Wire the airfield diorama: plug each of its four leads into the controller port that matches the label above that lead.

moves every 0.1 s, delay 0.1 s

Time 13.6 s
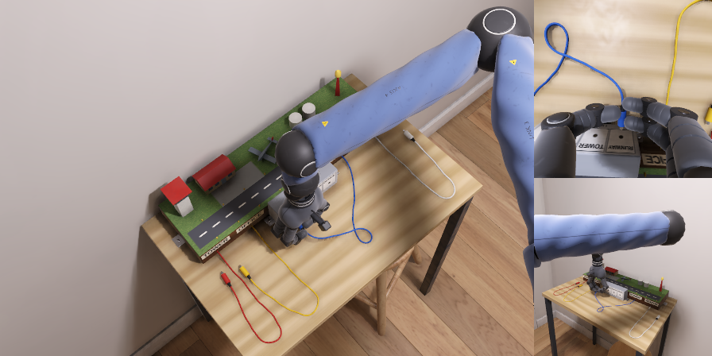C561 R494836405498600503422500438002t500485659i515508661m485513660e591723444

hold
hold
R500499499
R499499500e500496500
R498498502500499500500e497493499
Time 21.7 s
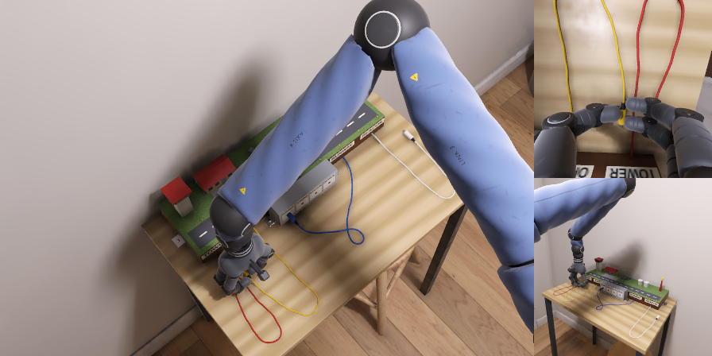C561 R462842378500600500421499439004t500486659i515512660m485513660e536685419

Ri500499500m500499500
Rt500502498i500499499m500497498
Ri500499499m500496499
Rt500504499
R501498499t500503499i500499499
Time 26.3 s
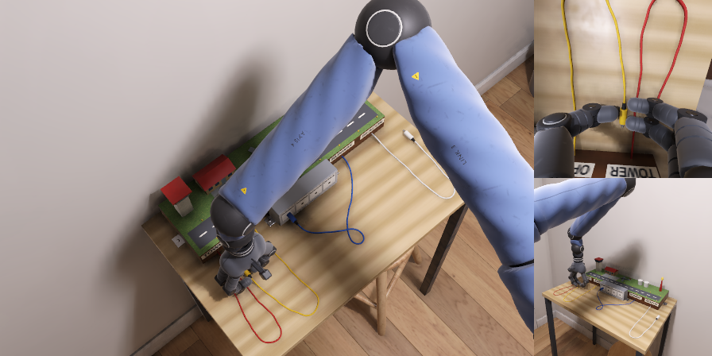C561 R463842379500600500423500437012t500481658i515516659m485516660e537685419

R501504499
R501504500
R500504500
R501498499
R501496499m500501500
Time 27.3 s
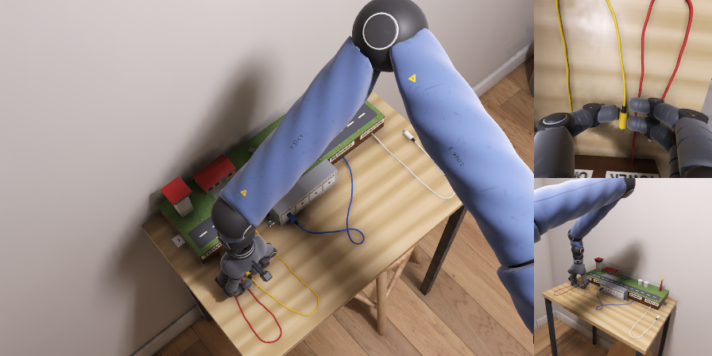C561 R463844379500600500422500437013t500482659i515517660m485517660e536686419

R500495501t500505500i500495500m500495500
Rt500505500
Rt500504500i500495500m500495500
Rt500499500i500495500m500500501
Ri500495500m500500499
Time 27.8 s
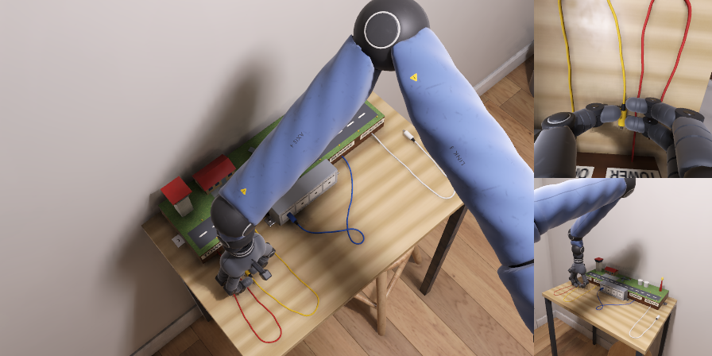C561 R463843379500600500422500437005t500486659i515512660m485514661e536685419

Ri500495500m500500499
Rt500505497i500498498m500495497
Rt500510494i500495496m500492496
Rt500514492i500492494m500489495
hold
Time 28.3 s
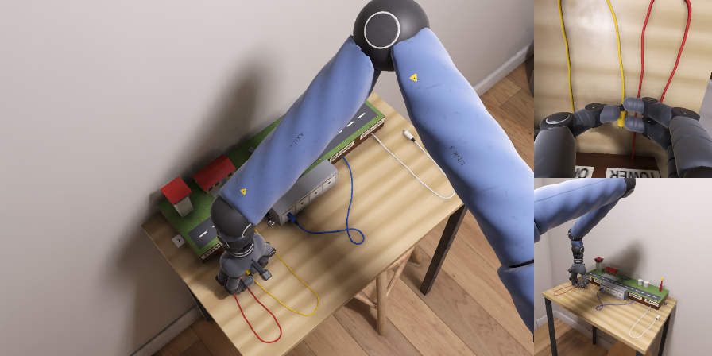C561 R463843379500600500422500437004t500485659i515510660m485513660e536685419

R501495499
R503489499t500514491m500488494
R507481501
R514474505
R523475512500501500500
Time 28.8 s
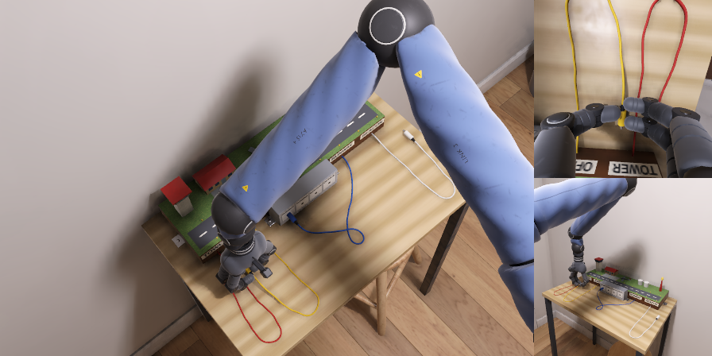C561 R464838380500600500422500437004t500485659i515510660m485513660e543683421

R534483522
R539492526500501499500
R536496526
R532498523501501499500
R530498522e533505510
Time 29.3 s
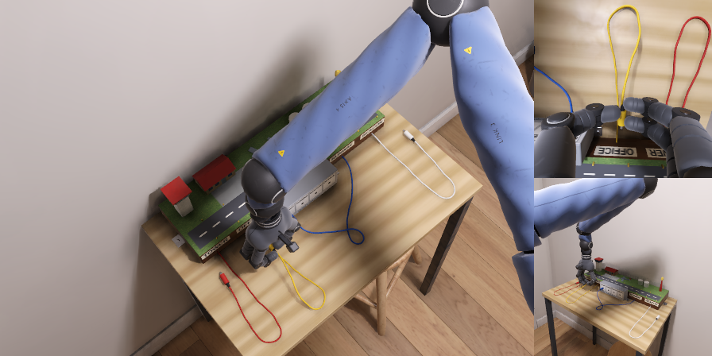C561 R481832392499600499422499438003t500485659i515510660m485513660e567688432

R530498521501501499500e525488501
R530497520e518474493
R533497522e513463486
R539497528500501499500e512454480
R544496532e520461484
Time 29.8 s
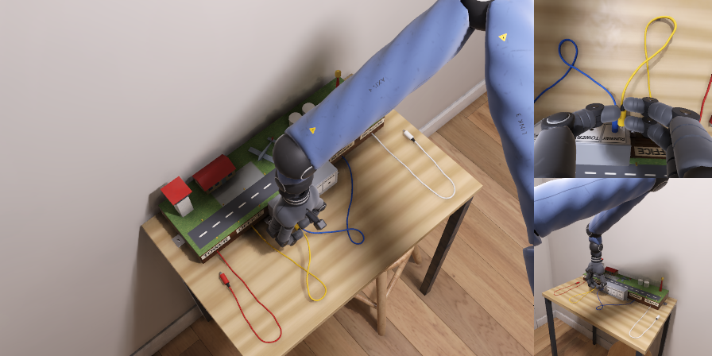C561 R497832405500600500421500439003t500485659i515510660m485513660e579672428

R545496533500502500500e529476491
R543498532e529487496
R537502530e524492498
R527506524e513499500
R514510515
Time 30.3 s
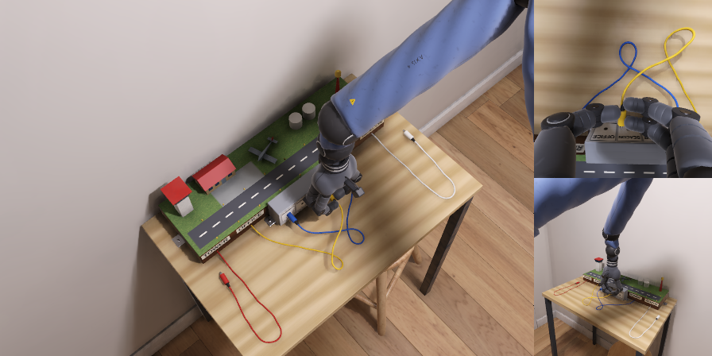C561 R518832423500600499420499441003t500485659i515510660m485513660e592663425

R505509507
R501506502
hold
R501499499
hold
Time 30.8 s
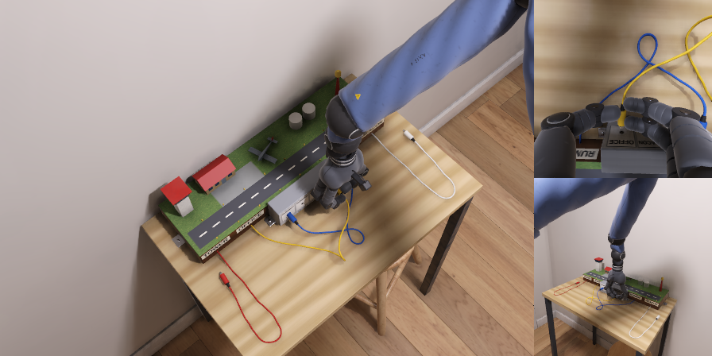C561 R519836426500600500420500441003t500485659i515510660m485513660e592665426

hold
hold
R500499500502498501500
R499500501503497502500
R499499502502497501500
R499499503
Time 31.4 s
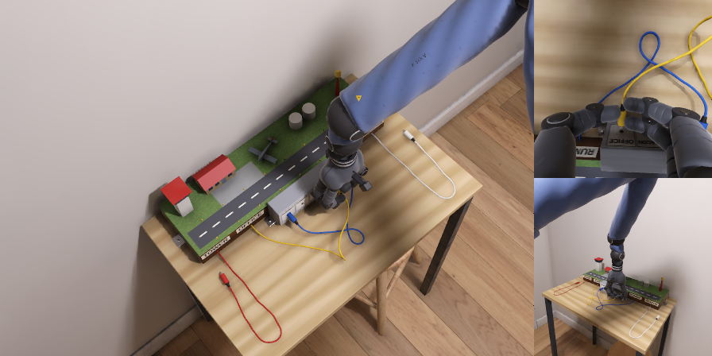C561 R519836427499600502421500438003t500485659i515510660m485513660e592665426

R498498503
R498498503
R498498503
R497499504
R497498505
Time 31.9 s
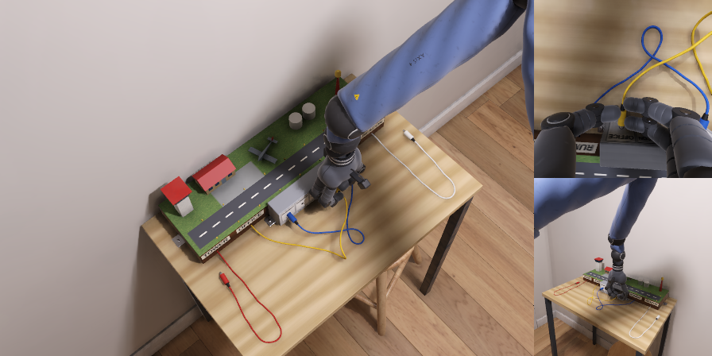C561 R518836428499600502422501437003t500485659i515510660m485513660e591666426

R496498505
R496499506
R495499506
R495498506
R495497506
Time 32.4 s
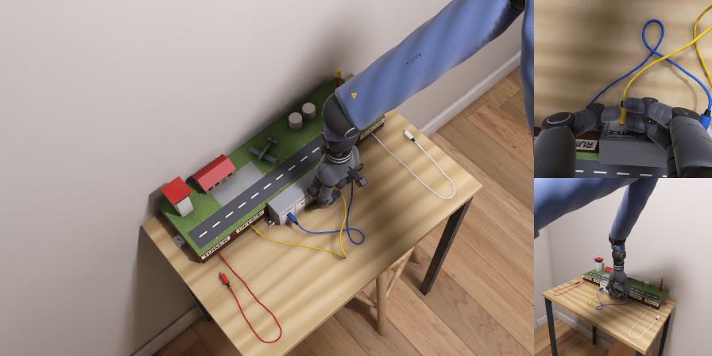C561 R517837430499600502422501437000t500487659i515503656m485514661e590667427

R495497506500501501500
R500499499500500500500t500513492i500498500m500485492
R500498499500501500500
hold
hold
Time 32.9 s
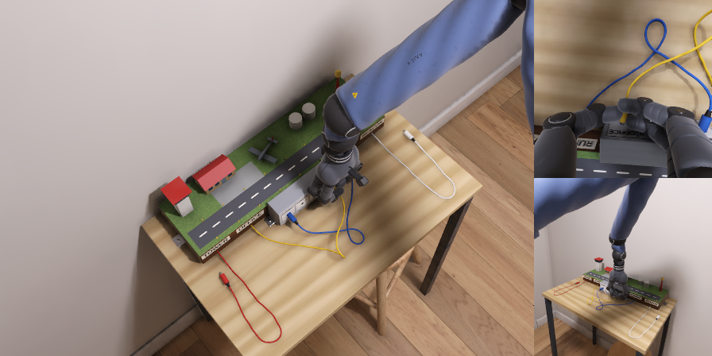C561 R517837430499600502423500437000t500488658i515501656m485515662e591667427

hold
hold
hold
hold
hold
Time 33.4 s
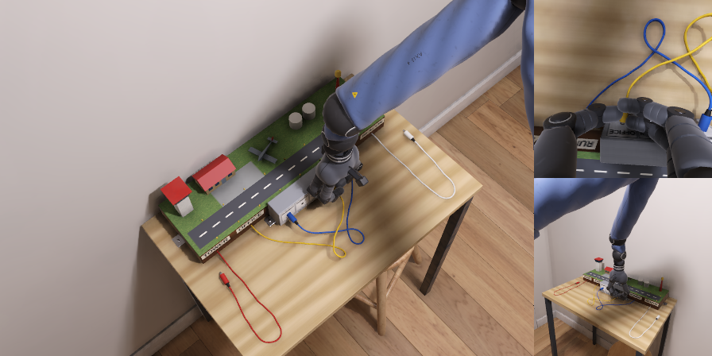C561 R517837430499600502422500437000t500488658i515501656m485515662e591667427

hold
hold
hold
R501497496
R503497494
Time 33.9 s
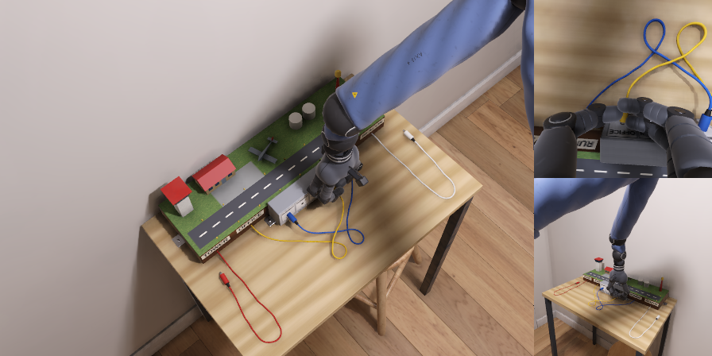C561 R517836430499600502422500437000t500488658i515501656m485515662e591667427

R505498492i500497499m500483491
R505498492
R504498494500501500500t500511493m500481489
hold
hold
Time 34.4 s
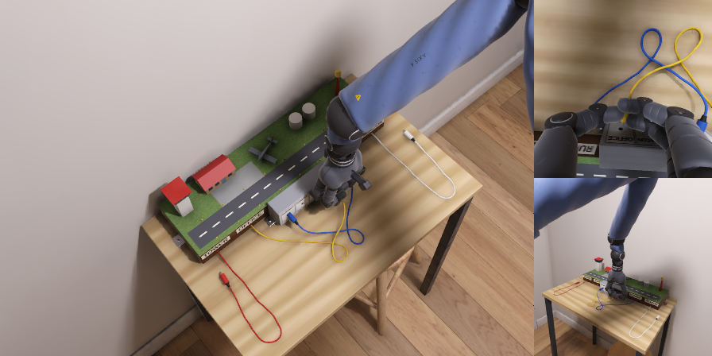C561 R518836427499600502422500438000t500490657i515501656m485516664e592666426

R501499499
hold
hold
R500503498499497500500
R498508496499494500500
R498510496499494499500t500510495m500480488
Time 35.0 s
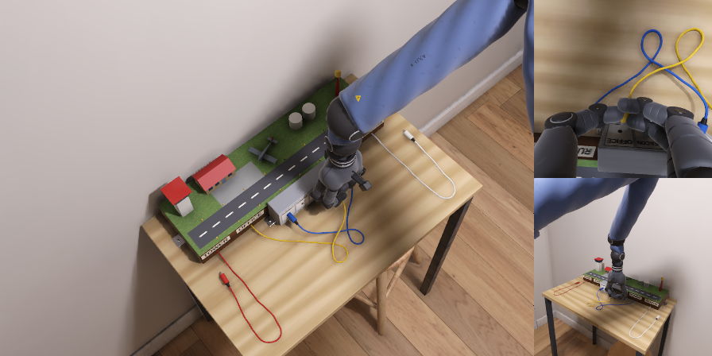C561 R518838426499600501424500435000t500490657i515501656m485516664e591668427

R498507497499495499500
R499503497
hold
hold
hold
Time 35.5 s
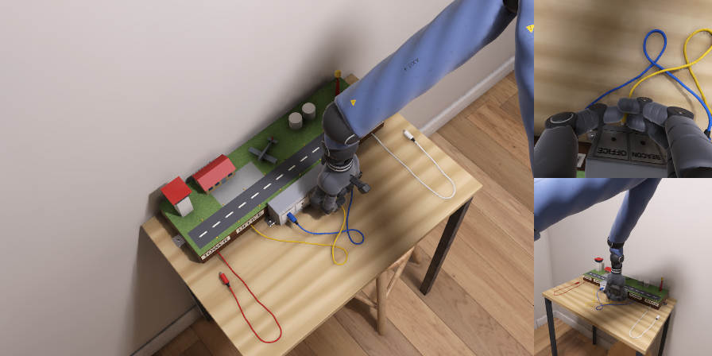C561 R518841425500600500427500431000t500490658i515501656m485516664e589670428

Ri500496498m500480486
R500501500
R500503500
R501505499500499500500
R501504499
R501504499
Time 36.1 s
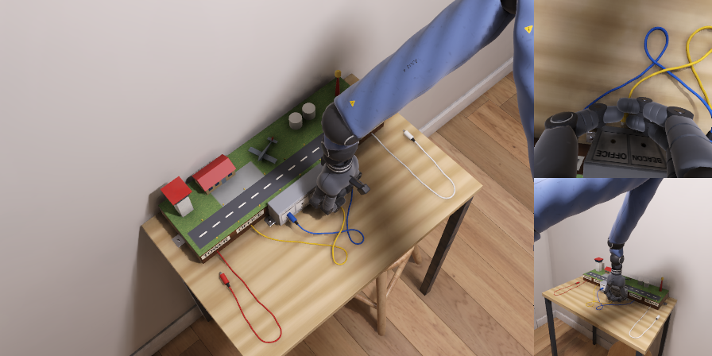C561 R517843426500600500428500431000t500490658i515501656m485516664e589672429

R501498499
hold
hold
hold
hold
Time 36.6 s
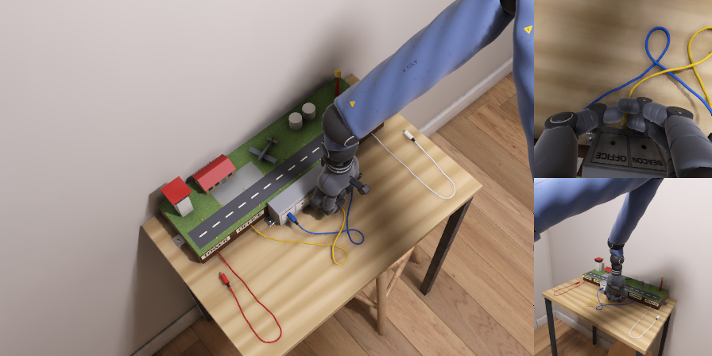C561 R517843426500600500428500431000t500489658i515501656m485516663e589672429

hold
Rt500506497i500498499m500487492
Rt500501500i500499500m500498499
Rt500499500i500501500m500501500
Rt500497500i500503500m500503500
R501499499t500496499i500504500m500505500
